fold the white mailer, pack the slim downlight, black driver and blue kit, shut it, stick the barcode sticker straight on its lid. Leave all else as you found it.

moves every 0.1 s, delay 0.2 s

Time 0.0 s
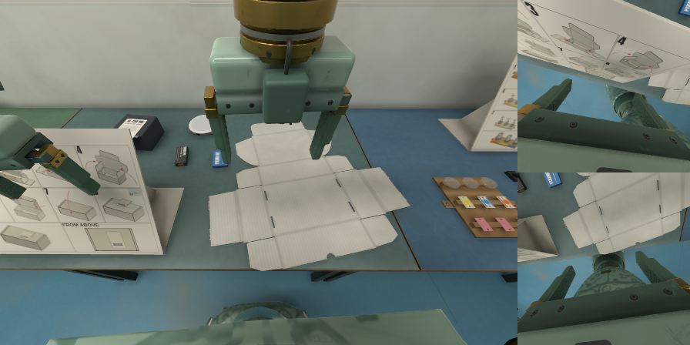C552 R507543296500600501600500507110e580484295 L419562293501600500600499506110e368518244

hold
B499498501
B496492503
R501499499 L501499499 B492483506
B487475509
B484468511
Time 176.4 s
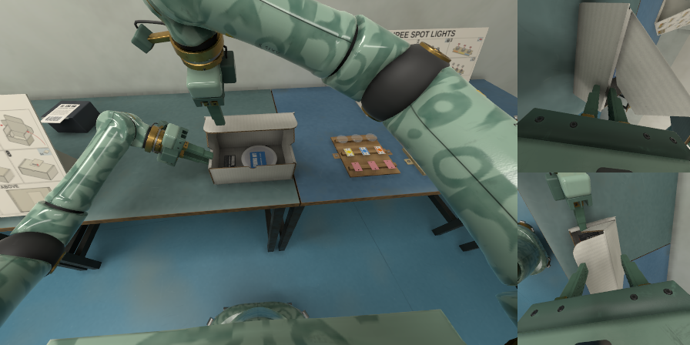C552 R480555342498593537493463593060e550528314 L466598342582557506556418504016e399584272

R501524494500500501500
R501524490
R501523490e503519499
R501522493
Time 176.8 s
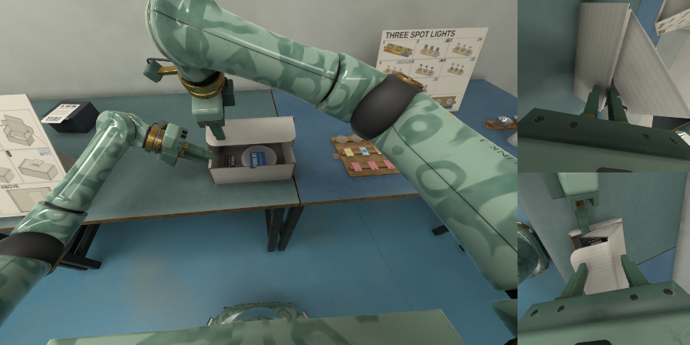C552 R479566341497593537493463593060e549536314 L465598342582557506557418504016e399584273

R500521498
R500523503
R500523507
R500523510
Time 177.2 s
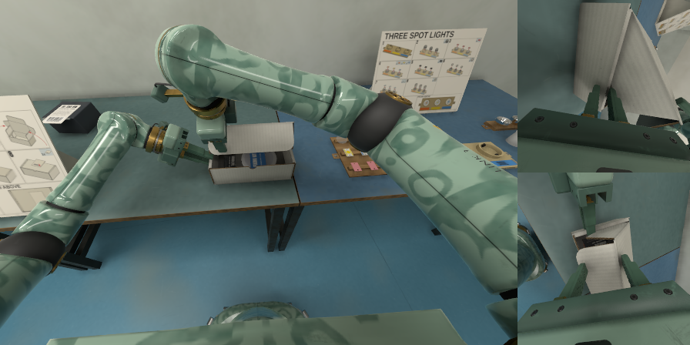C552 R479573340496592540493460592062e550543315 L465599342582557506557418504016e399584273

R500520511
R500521511
R500523505 L500502500
R501526499
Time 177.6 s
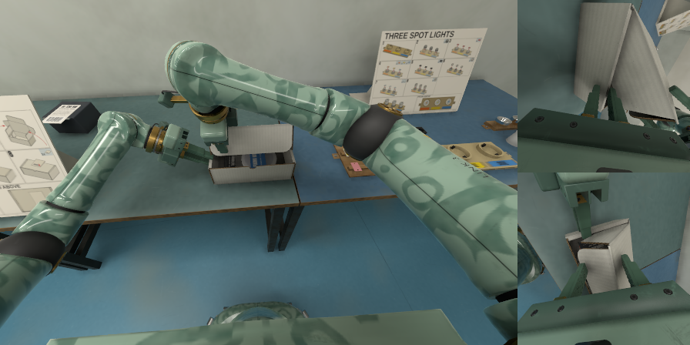C552 R479577344496591540493459591062e550548314 L465599342582557507557418504016e399584273

R501523497
R501522496
R501515498
hold
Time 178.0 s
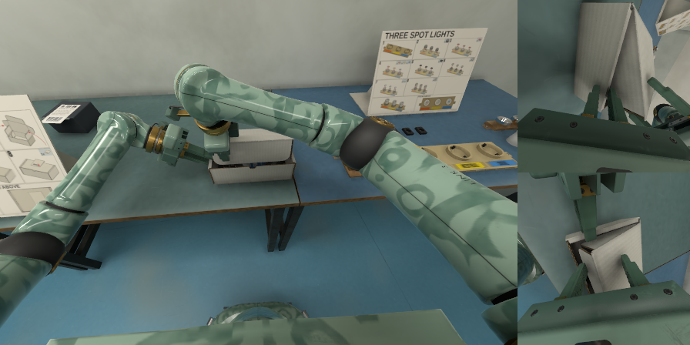C552 R479586344497592538493462592062e550553313 L465599342582557506557418504016e399584273

R501504501
hold
R501503501499500499509
R501504497
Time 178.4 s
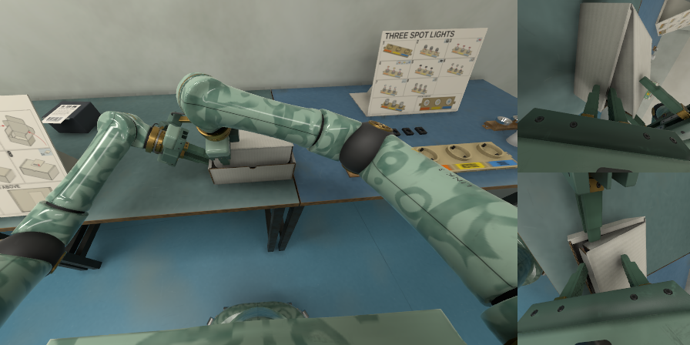C552 R479588343496592538493462592061e551555312 L465599342582557507557418504016e399584273

R502503492 L500502500500500500503
R502500486e503502500 L497499499
R502500481 L493493499500500500506
R501504483 L486482497
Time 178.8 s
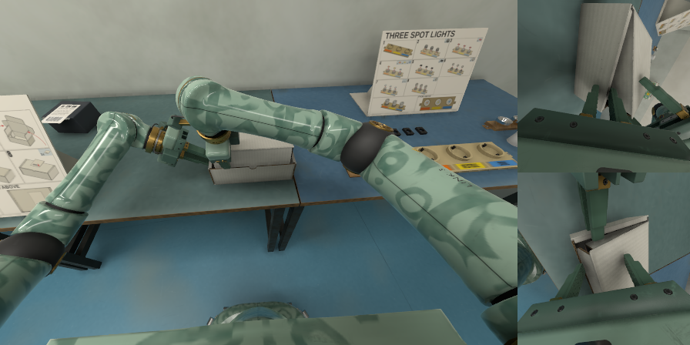C552 R479588341497592538492462592071e551555312 L465599342582557506557418504019e399584272

R500510487 L482472495500501500505
R500514491 L485466491
R500514493 L491466489
R501514495 L495471490
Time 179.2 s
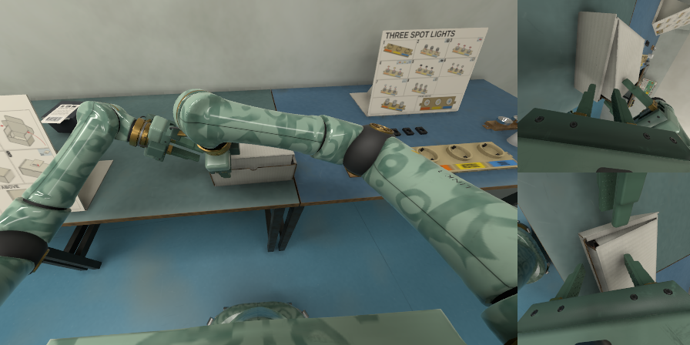C552 R480591335497592538492462592071e552556312 L459590340582557506557418504030e395580272

R501512498 L497478492e494492500
R501511499 L498485494500500500500e497495500
R501510499 L499490496e498496500
R500507499 L500494498
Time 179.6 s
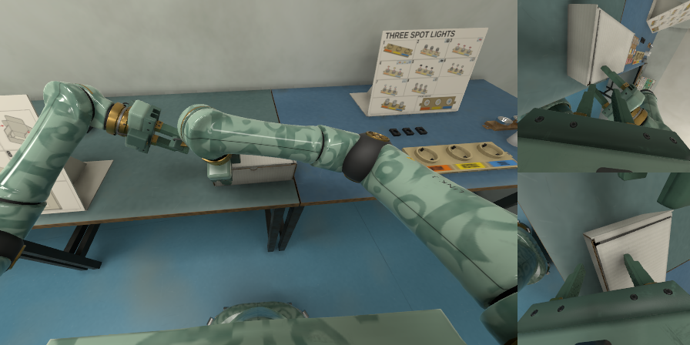C552 R480597333497593538492462592070e553560311 L457579337582557506557418504030e390575271

hold
hold
hold
hold
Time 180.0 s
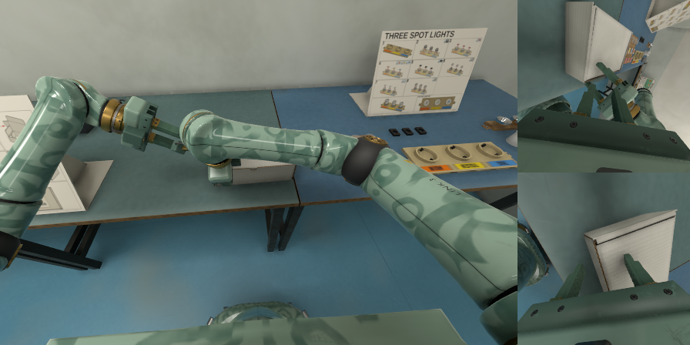C552 R480598334497592539493461592071e553562310 L457577336582557506557418504030e389574272

hold
hold
L500500501
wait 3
R500486500 L498501500500500505497
R501469500 L497501499499500510495
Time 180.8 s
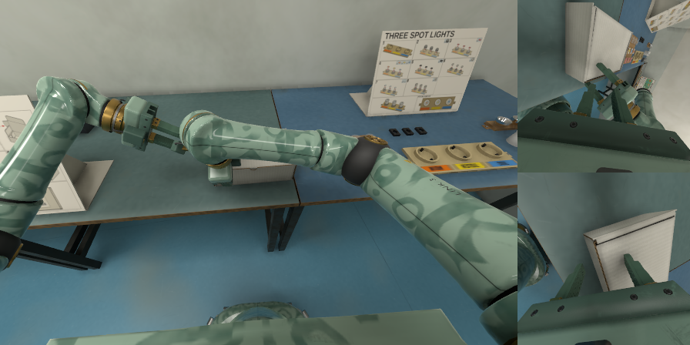C552 R480598333497592539493461592071e553562310 L457577336582557506557418504030e389574272

R504455502 L496501499499500512500
R509453504e506468508 L496501499500500512497
R523464510e519479506 L495501499500500512500
R537480517500500500486 L495501499499500512500
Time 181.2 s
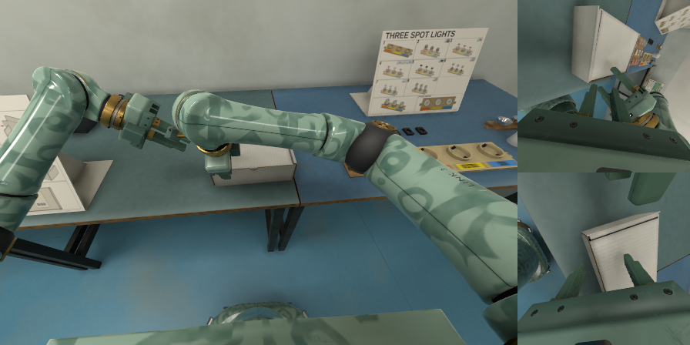C552 R480587334497593538492462592070e553553313 L456578336575566506566425505025e388570274

R545492522506499501500 L496501499499500512500
R547498523512499501487 L497500499499501512500
R547501523514499501500e546525490 L496500499500501512500
R547500523515499502487 L495500499500500512500
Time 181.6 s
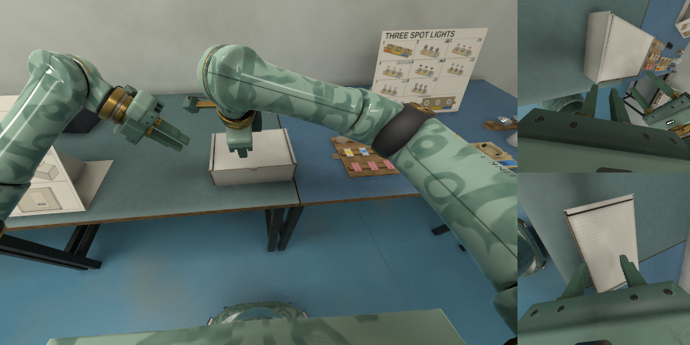C552 R494577340496591541492459591056e566548314 L454578336562578505578438506022e388564277

R547501523515499502500 L495501499499500512500
R547500523515499501500 L495500499499500512500
R546500523515499501500 L495500499499500512500
R546499523515498501500 L495500499500500512500
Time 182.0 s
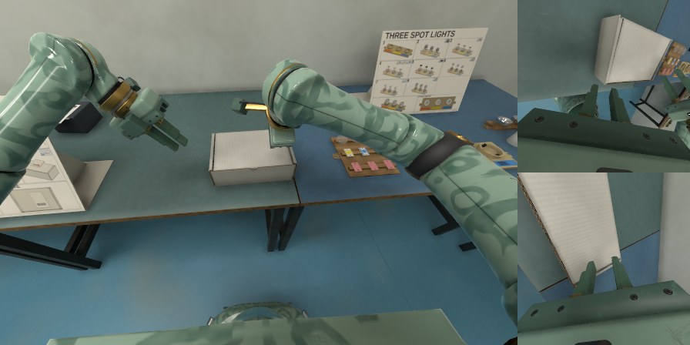C552 R514577351492580559492440580030e586559308 L452578336547588504588452506022e388558281

R547499523515498502500 L495500499500500512500
R547499522515499502500 L495499499499500512500
R546499522516499502500 L495499499499500511500e506490509
R546499522516499502500 L495500499499500511500
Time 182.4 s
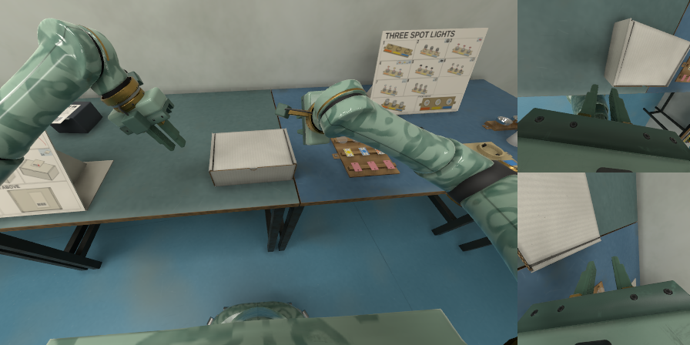C552 R534577361489565575492424565030e605565297 L450579336531595503595469506022e389553284

R547499522515498502500 L495500499499501512500
R546498521515498502500 L494499499500500512500
R538498518516499502500 L494499499500500512500
R528498513515499502500 L495499499499500511500
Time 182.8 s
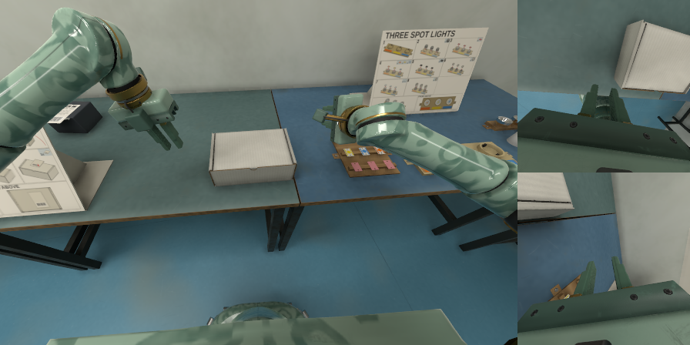C552 R554576371486546588493411546030e621564282 L447578335515599501599485506022e392547288

R515499507509499502500 L497499499499500507500
R506499502 L499499499500500503500
hold
hold
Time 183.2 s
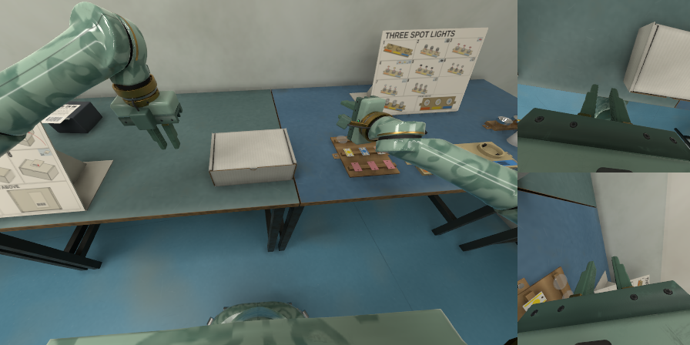C552 R566575377483528595495404528030e627563273 L445578335500600500600500507022e394542290

hold
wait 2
R499500499 L500500499
hold
hold
